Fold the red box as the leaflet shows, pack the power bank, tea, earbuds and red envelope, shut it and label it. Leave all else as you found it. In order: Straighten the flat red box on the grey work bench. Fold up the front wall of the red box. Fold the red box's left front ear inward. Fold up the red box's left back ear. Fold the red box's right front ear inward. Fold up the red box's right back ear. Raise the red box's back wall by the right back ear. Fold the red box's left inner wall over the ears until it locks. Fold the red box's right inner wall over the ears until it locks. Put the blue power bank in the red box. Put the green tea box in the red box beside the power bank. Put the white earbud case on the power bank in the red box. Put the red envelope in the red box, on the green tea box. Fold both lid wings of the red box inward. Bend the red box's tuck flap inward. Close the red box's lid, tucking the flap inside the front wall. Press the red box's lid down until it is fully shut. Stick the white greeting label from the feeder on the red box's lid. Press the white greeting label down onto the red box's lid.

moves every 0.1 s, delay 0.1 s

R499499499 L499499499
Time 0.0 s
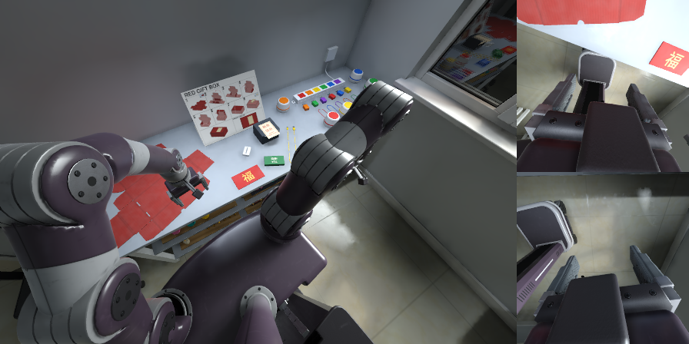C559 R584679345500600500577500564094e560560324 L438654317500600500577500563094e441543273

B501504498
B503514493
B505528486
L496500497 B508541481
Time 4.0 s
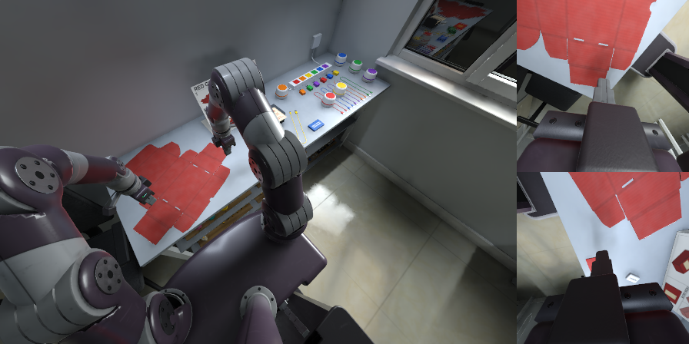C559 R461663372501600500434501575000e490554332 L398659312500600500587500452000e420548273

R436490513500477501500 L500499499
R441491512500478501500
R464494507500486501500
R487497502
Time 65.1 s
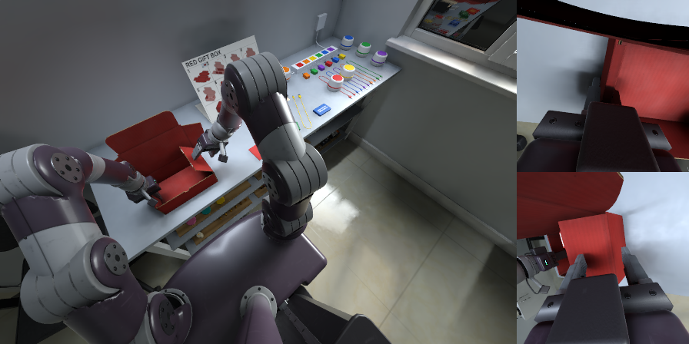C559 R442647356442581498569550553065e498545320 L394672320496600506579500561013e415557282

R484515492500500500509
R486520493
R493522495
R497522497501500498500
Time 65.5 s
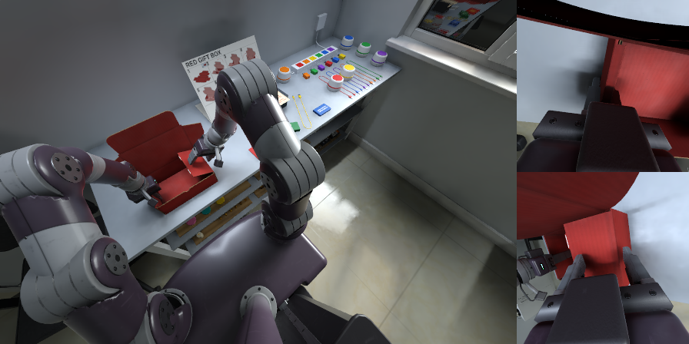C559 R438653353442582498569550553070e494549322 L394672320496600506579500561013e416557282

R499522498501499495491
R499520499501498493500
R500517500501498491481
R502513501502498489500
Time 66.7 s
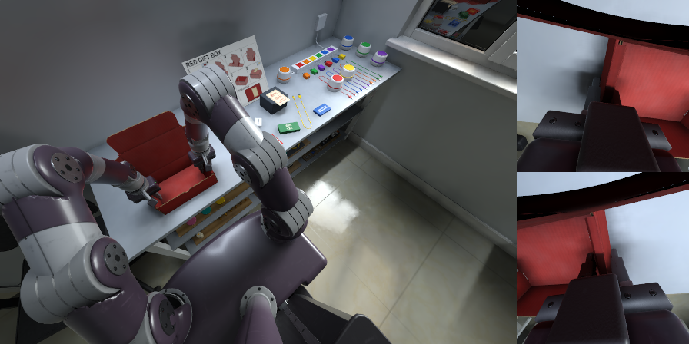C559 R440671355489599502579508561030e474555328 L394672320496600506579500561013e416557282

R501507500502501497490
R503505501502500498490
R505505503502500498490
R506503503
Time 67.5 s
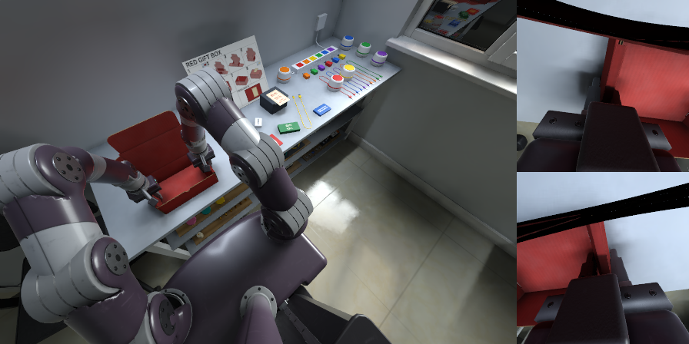C559 R441672356494600504579502561027e473556328 L394672320496600506579500561013e416557282

R503499501501500498490
R502499501501500498490
R502499500501500498490
R502499500501500499491
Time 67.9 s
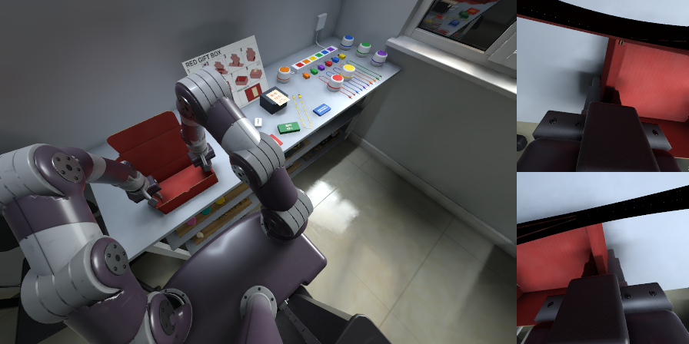C559 R441671356495600505579501561019e473556328 L394672320496600506579500561013e416557282

R502500500501500499491
R501500500501500498491
hold
hold
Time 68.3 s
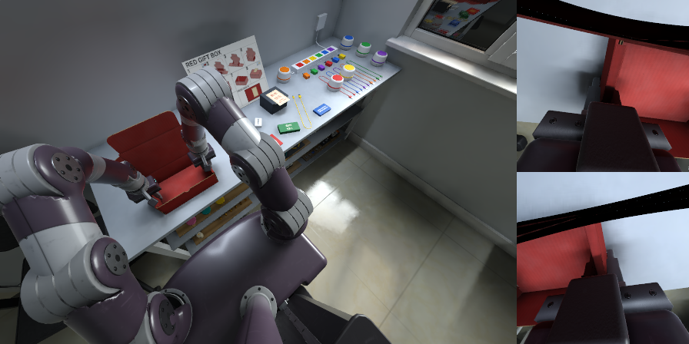C559 R441671356495600505579501561016e473556328 L394672320496600506579500561013e416557282

hold
hold
R501498499
R502497500
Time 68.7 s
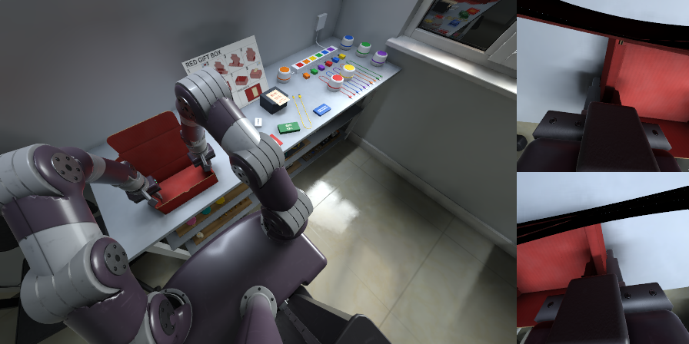C559 R441671356496600505579500561015e473556328 L394672320496600506579500561013e416557282

R502497501502500498500
R503498501503501497500
R503498502503500497500
R503499502503500496500
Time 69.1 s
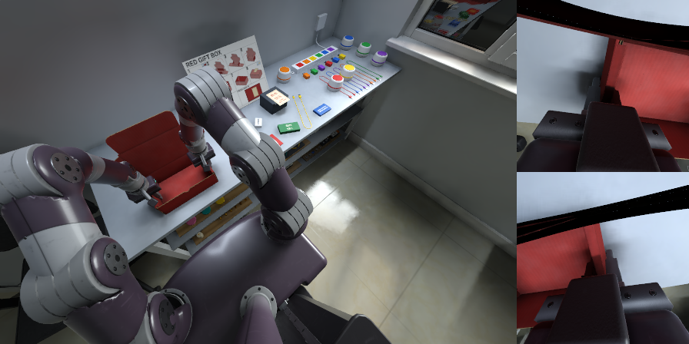C559 R442670357498600507579498561014e473555327 L395672320496600506579499561013e416557282

hold
hold
hold
R502503500
R502507500
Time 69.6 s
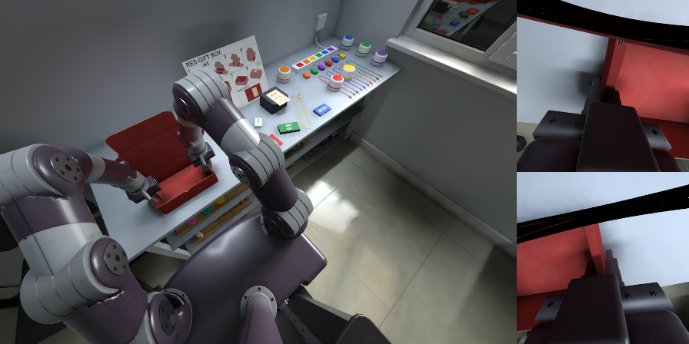C559 R442670357500600508579495561014e473555326 L395672320496600507579499561013e416557282

R502509500
R502510500
R502512500
R502513501
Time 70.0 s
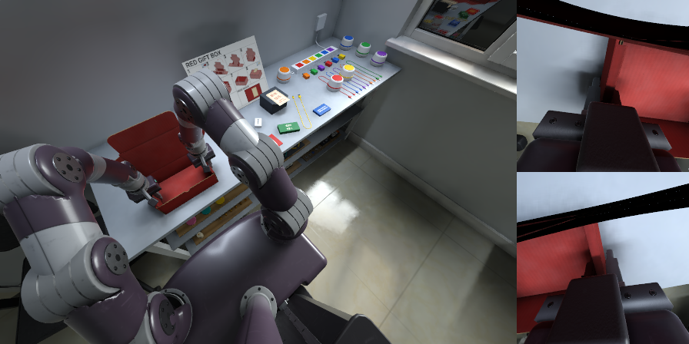C559 R442672357499600508579496561015e472557328 L394672320496600506579500561013e415558283

hold
hold
R503509500
hold
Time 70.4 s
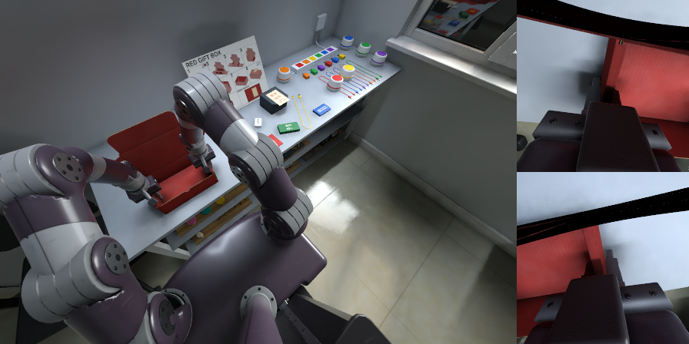C559 R442673358499600508579496561015e471557328 L394672320496600506579500561013e415558283

hold
hold
R501503499 L500499499
R499499498501500497521 L501498499499500500523
R499498498 L501497499
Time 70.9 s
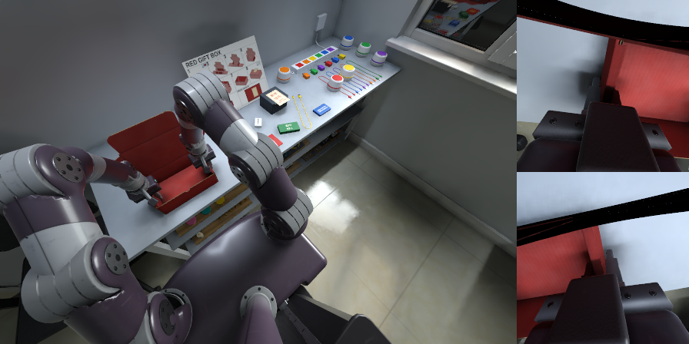C559 R442673357499600509579496561015e471557328 L394672320496600506579500561013e415558282

hold
hold
R500495499 L501496499
R500482498 L501483499
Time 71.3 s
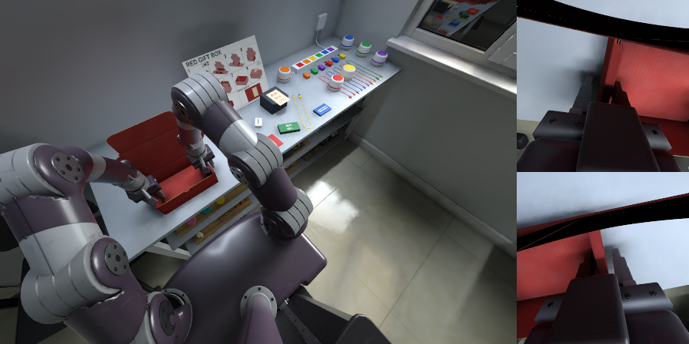C559 R442673357501600509579494561036e471557327 L395671320496600505579500561036e416557282

R500467496 L502467498
R501460495 L503460497
R503460494500500500540 L503460495500500500540
R512463490499500500540 L503463489500500499540
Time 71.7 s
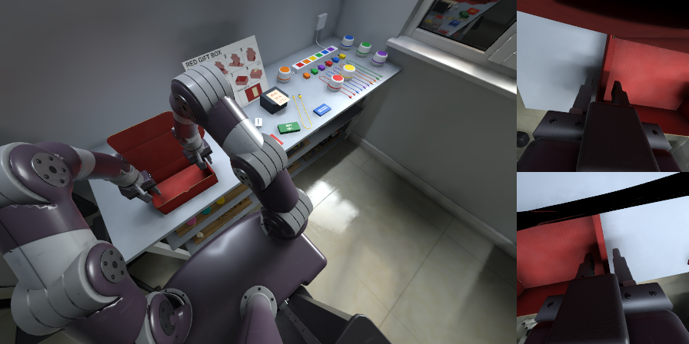C559 R442661356501600510579493561036e476550322 L395660319496600505579500561036e419550276

R525467484498500500540 L505468479499500499540
R540475477497500500529 L508478465498500499518
R550484472496499500500 L510486454498499499500
R555489471496499500500 L511491449498499499500
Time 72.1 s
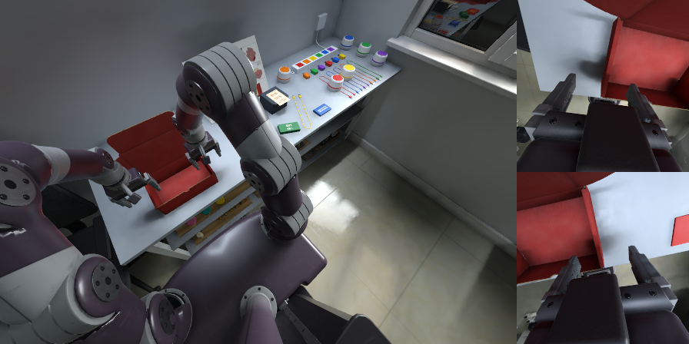C559 R452647349500600508579495561094e488539314 L397647310497600504579500561094e424540265

R555490471496500499500 L510492448498499498500
R555489471496500499500 L510492449498499498500
R551490473496499499500 L511492448497499499500
R532494482 L511492448497499499500
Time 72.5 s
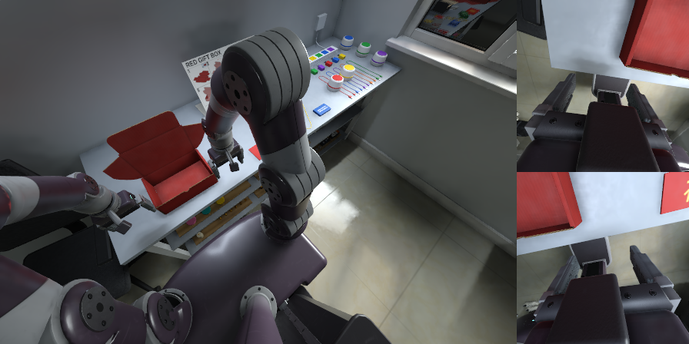C559 R475642337499600502578499562094e504531303 L402643289499600503578499562094e429533250

R512498493 L510492452
L505496470498500499500
L501499490
L500500499
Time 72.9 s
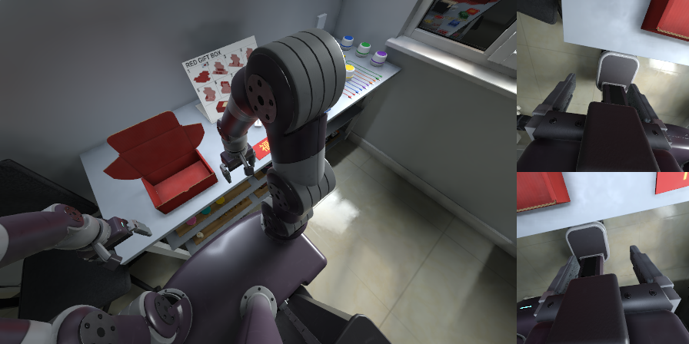C559 R483641334500600500578500563094e509529299 L405640271500600501578499563094e435529238

hold
hold
hold
R501500500
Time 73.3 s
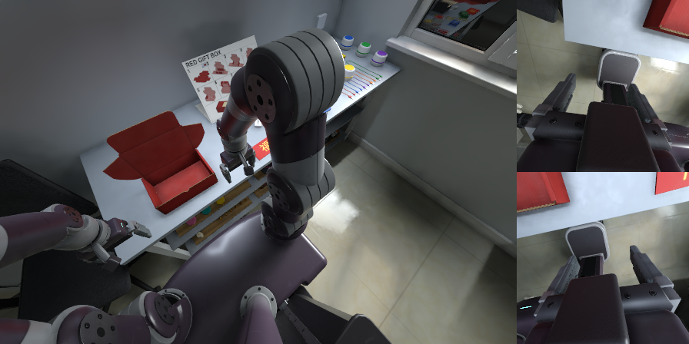C559 R483641333500600500578500563094e509529299 L406640270500600500578500563094e435529238

hold
R501500500
hold
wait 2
B500497500
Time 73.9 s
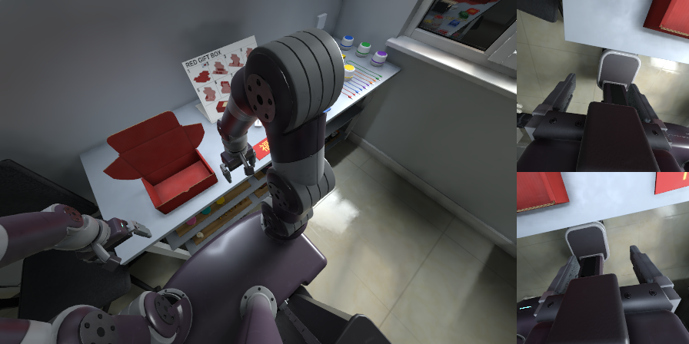C559 R483641334500600500578500563094e509529299 L406640270500600500578500563094e435529238

B501491500
B501483500
B501476500
B502470500
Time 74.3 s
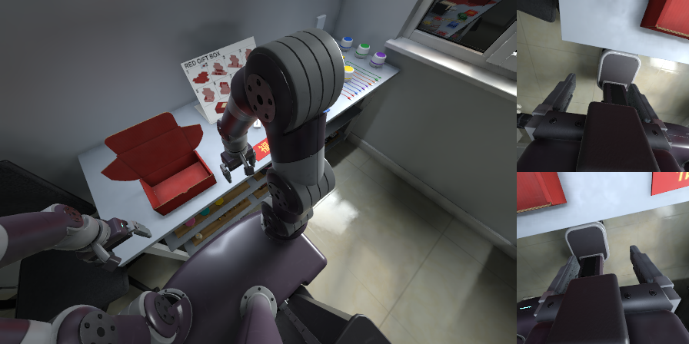C559 R483641334501600500578499563094e510529300 L406640271500600500578500563094e436529239

B502464500
B502458500
B502453500
B503449500
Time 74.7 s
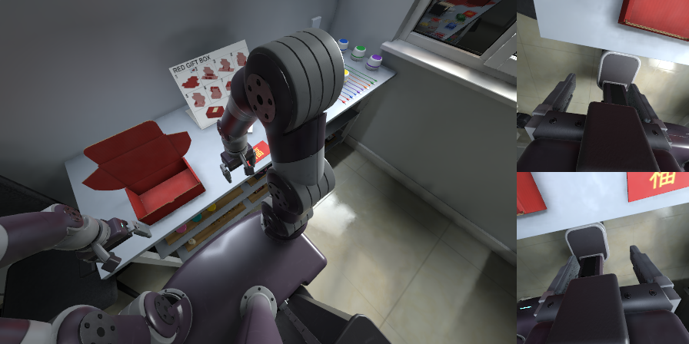C559 R483641334501600500578499563094e510529299 L406640271500600500578500563094e436529238

B503443501
B504439501
B504436500
B504433500
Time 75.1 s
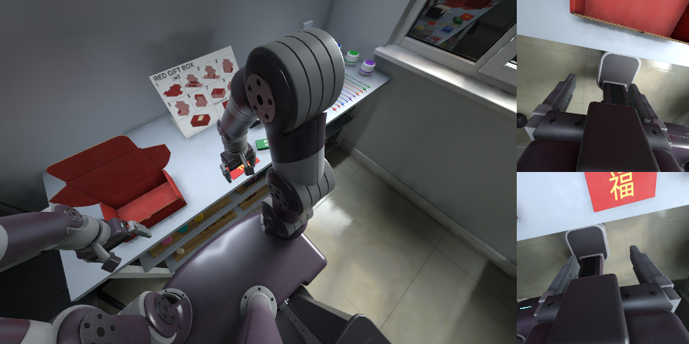C559 R483641334501600500578499563094e510529299 L406640271500600500578500563094e436529238

B503431500
B504429500
B504428500
B504428501
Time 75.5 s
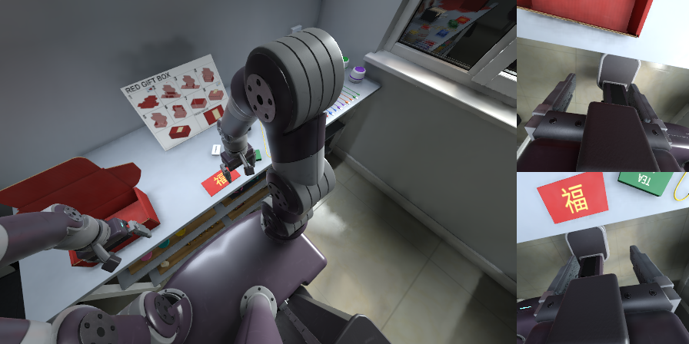C559 R483641334500600500578500563094e509529299 L406640270500600500578500563094e435529238

B504429501
B504429500
B504431500
B504433500
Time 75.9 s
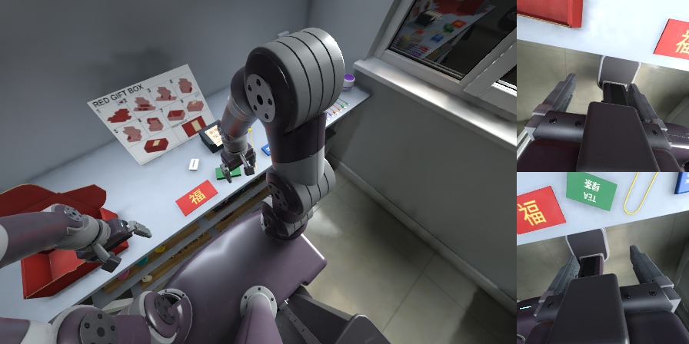C559 R483641334500600500578500563094e509529299 L406640270500600500578500563094e435529238

B503437500
B503440500
B503444500
B503448500
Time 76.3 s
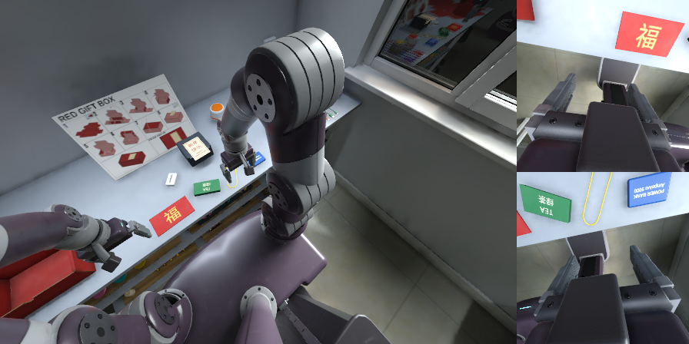C559 R483641333500600500578500563094e509529299 L405640270500600500578500563094e435529238

B503453500
B502459500
B502465500
B502471501
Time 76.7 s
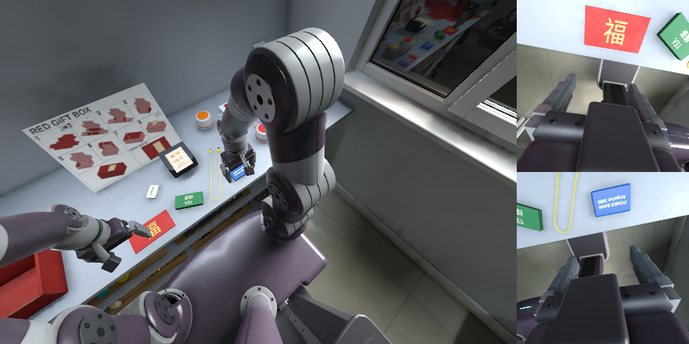C559 R483641333500600500578500563094e509529298 L405640270500600500578500563094e435529237

B501478501
B501485500
B501491500
hold
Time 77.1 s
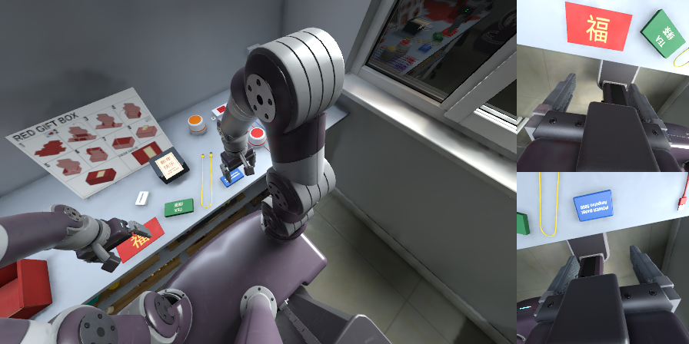C559 R483641333500600500578500563094e509529298 L405640270500600500578500563094e435529237

hold
hold
hold
hold
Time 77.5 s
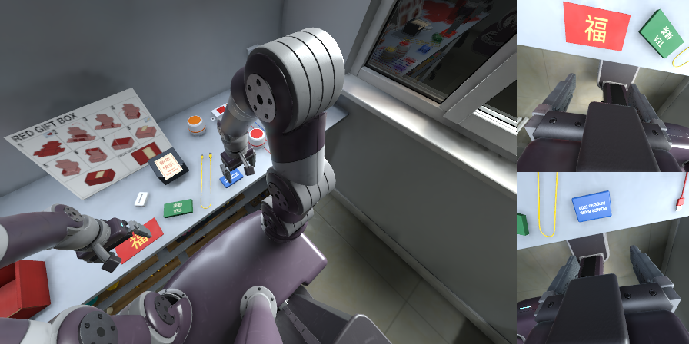C559 R483641334500600500578500563094e509529299 L406640270500600500578500563094e435529238

R495504505500483500489 L507506519500485500487
R489509509500466500500 L512512537500469500500
R487512511500460500500 L514514545500464500500
R487511512500459500500 L514514546500464500500
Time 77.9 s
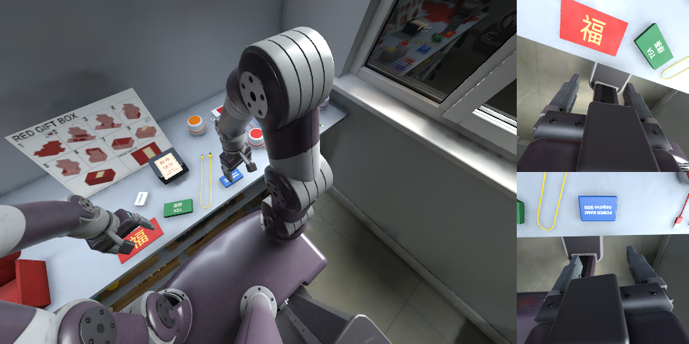C559 R481643336501600500560500580083e506530303 L408642278500600500562500579081e433530245

R487510511500459500500 L515514545501464500500
R487510510500459501500 L516514544501463500500
R488510510500459501500 L515514544501463500500
R488510510501459501500 L514513541502466500500
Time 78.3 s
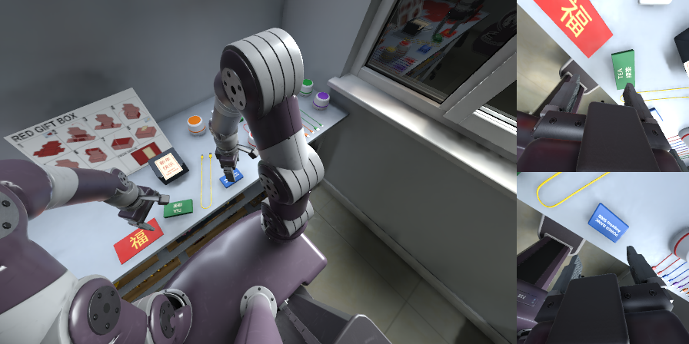C559 R475648340500600500501500600083e500534309 L414649298500600499511501599081e431536260

R487511509501459500500 L509508526502479500500
R488510508500462500500 L504502509
R493505505500477500500
hold
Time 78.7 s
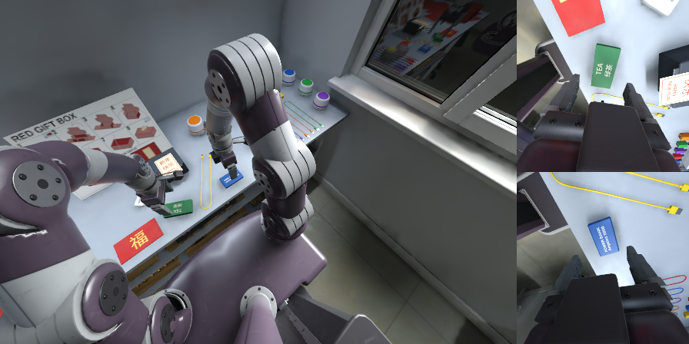C559 R469653344500600499444501583083e494538315 L418653309500600499479501598081e431541268

R500499499501499501500
hold
hold
R502514500500501500496 L501514500500499500496
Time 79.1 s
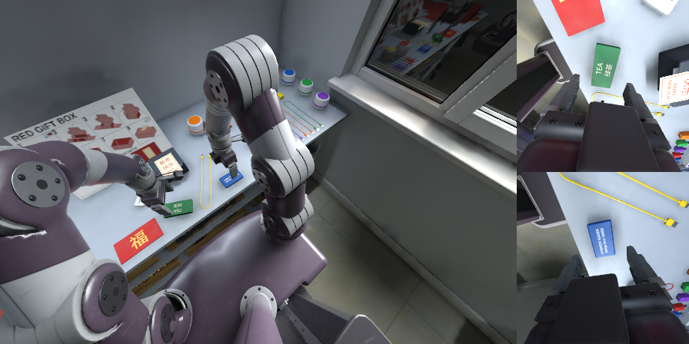C559 R469654345500600500438500579083e494538316 L418653309500600500480500598081e431541268

R503528501500500500500 L501528501
R503532502500500500496 L501533501500500500496
R502530502 L501531500500500500496
R502527500 L501527499501500500495
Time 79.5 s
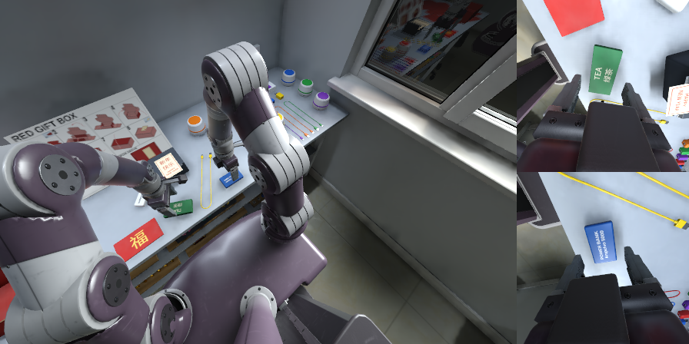C559 R470663346500600499438500579075e490543322 L418662310500600499479501598076e430546275

R502523498 L501523499
R500518499 L501518499
R500514499 L501513498500500500500
R500507499500499500497 L500507499
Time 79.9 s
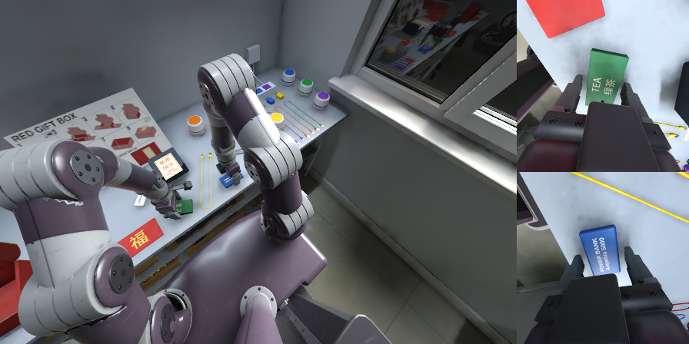C559 R470674346500600500439500579075e485551328 L418673310500600500479500598071e428553281

R500501499500500500497
hold
R501499499500500500496 L500498499500500500496
hold
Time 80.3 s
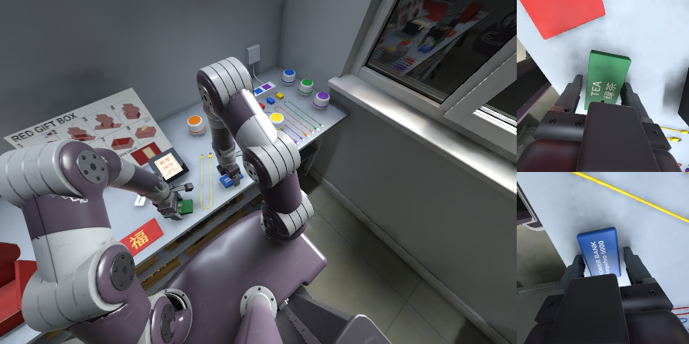C559 R470676346500600500439500579072e484552329 L418675310500600500479500598071e427554283

R500499499500500500496 L500499499500500500496
hold
R500499499501500500496 L500500499500500500496
hold
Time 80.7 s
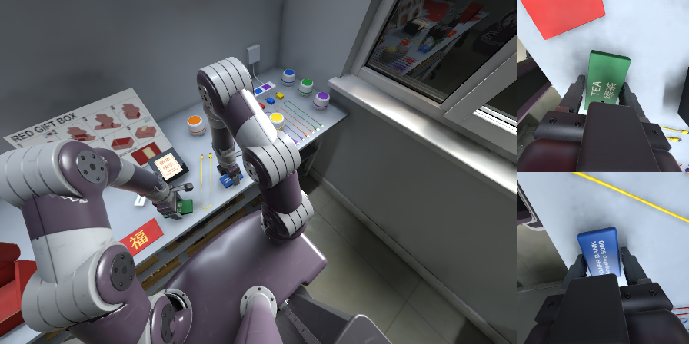C559 R470676346500600499439501579064e484552329 L418675310500600500479500598063e427554282

R500499499500500500496 L501499499500500500496
hold
R501499499500500500496 L500499500500500500496
hold
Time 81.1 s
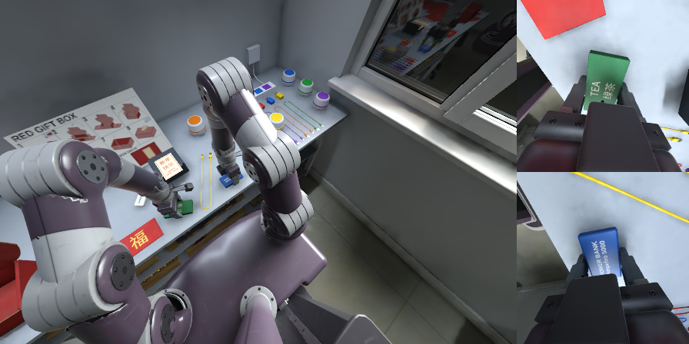C559 R470676346500600500438500579058e484552329 L418675310500600499479501598056e427554283

R500499499500500500496 L500499499501500500496
L501499499501500500505
L500499499
L500499499
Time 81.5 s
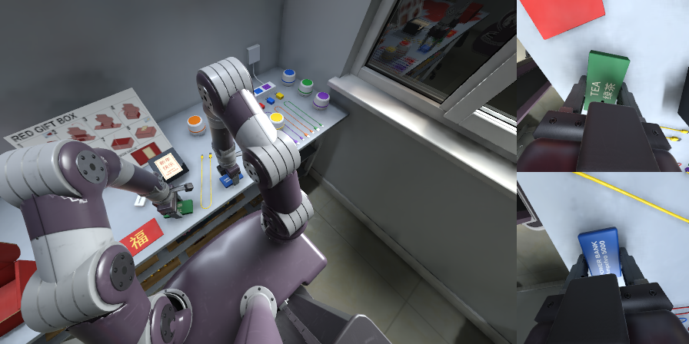C559 R470676346500600500438500579058e484552329 L418675310500600500479500598055e427554282

hold
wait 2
R500484500 L500484500
R501468500500503500500 L499467499500501500500
R502456498500517500500 L497455494500509500500
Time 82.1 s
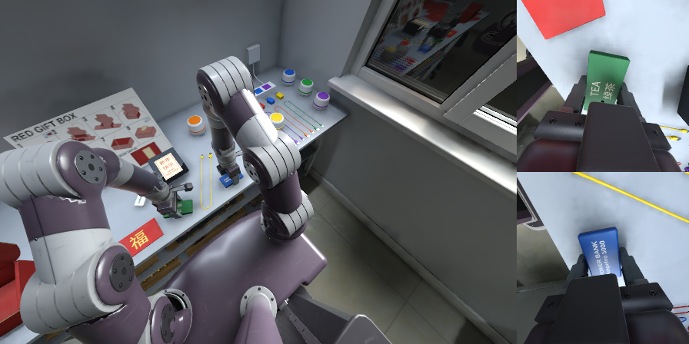C559 R470674346500600500438500579058e485550327 L418673310500600500479500598055e428553280

R503453497500532500500 L492452488499519500500
R503461498500539500500 L481460478499529500500
R504474498499541500500 L471471468499537500500
R505481498499542500500 L466476463499541500500
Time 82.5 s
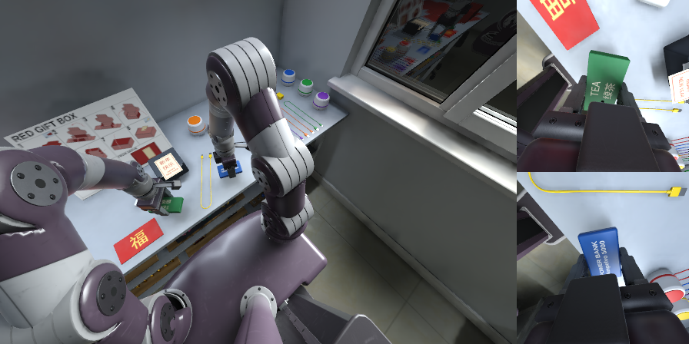C559 R471656346500600500474500596058e494539317 L414654305500600501505499600055e429541267

R506481498500541500500 L466476463499541501500
R506481497500540500500 L467476462499541501500
R506481496500540500500 L470477464499538501500
R506481497500541500500 L481486477499524501500
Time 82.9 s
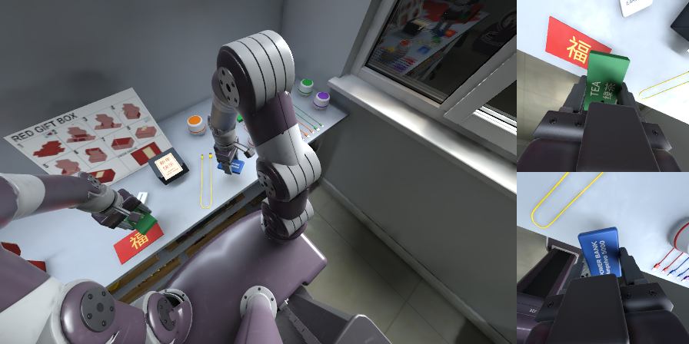C559 R473648345500600500535500594058e499535312 L400644290500600501562499579055e427534252

R506483498500538500500 L493495492499509501500
R504490499499523500500 L499499499
R502496500499508500500
hold
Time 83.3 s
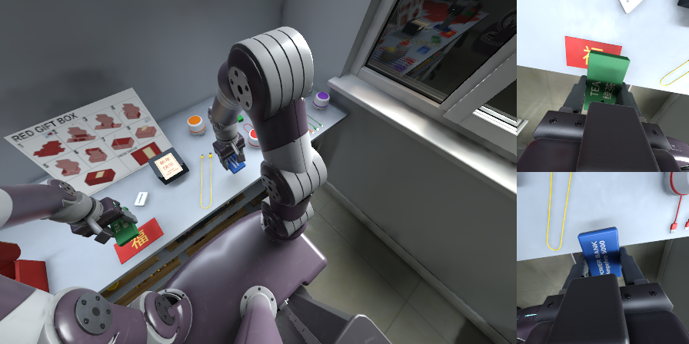C559 R475641344500600500576500564058e503532307 L395640284500600500577500564055e427533248

hold
hold
B500503500
B500509500
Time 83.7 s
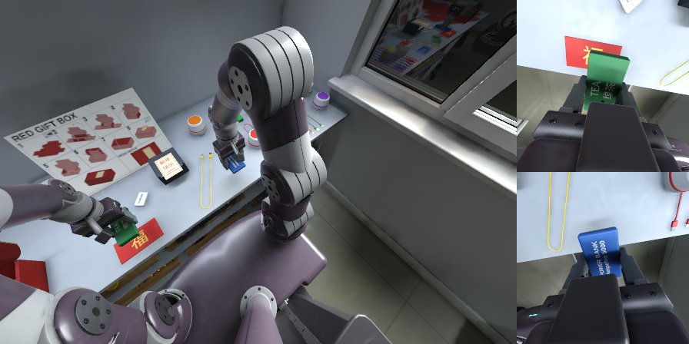C559 R475641344500600499577500564058e503532307 L395640284500600500577500564055e427533248

B500517499
B500523499
B501529499
B501535499
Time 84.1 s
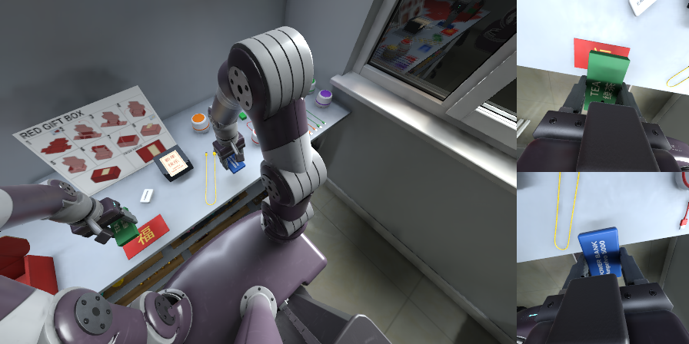C559 R475641344500600499577500564058e504532308 L394640284500600500577500564055e427533249

B501541498
B500546498
B500552498
B501556498
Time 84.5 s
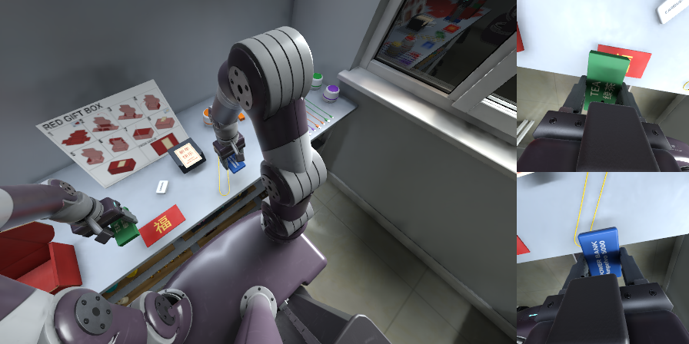C559 R475641344500600499577501564058e505532308 L394640284500600500577501564055e428533249

B501560498
B501563498
B501566498
B501568497
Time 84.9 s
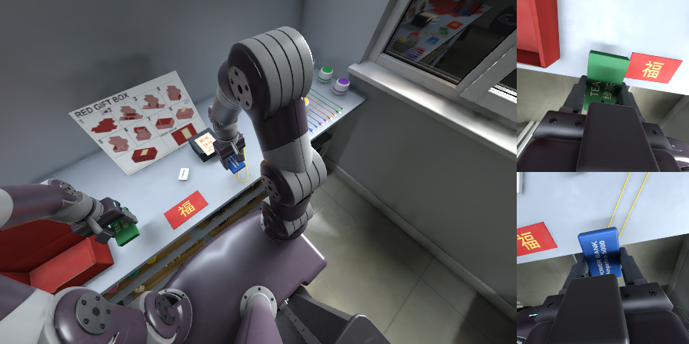C559 R475641344500600499577500564058e506532309 L395640284500600500577500564055e429533250

B501571497
B501572497
B501572497
B501572497
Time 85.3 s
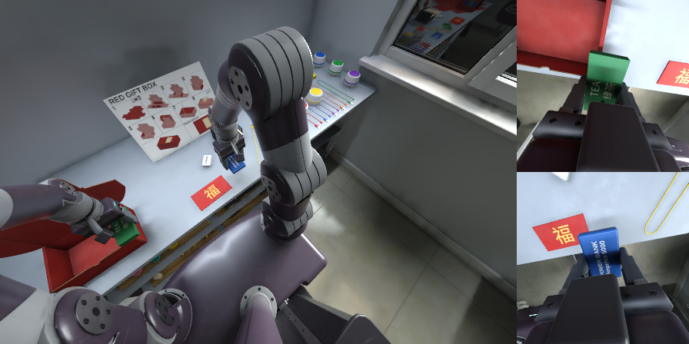C559 R475641344500600500577500564058e507532310 L395640284500600500577500564055e430533251

B501571498
B501570498
B501568497
B501565497
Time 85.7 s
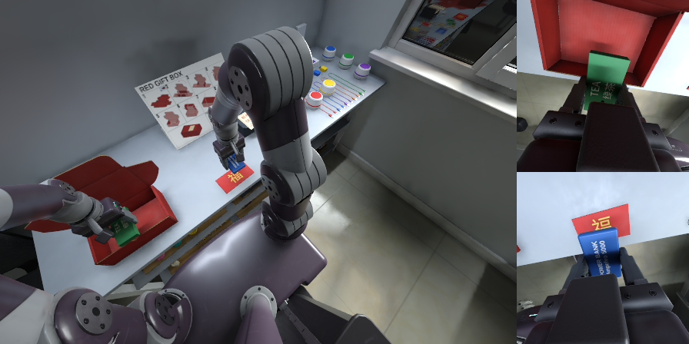C559 R475641344500600500577500564058e506532310 L395640284500600500577500564055e430533251

B501562498
B501558498
B501554498
B500549498
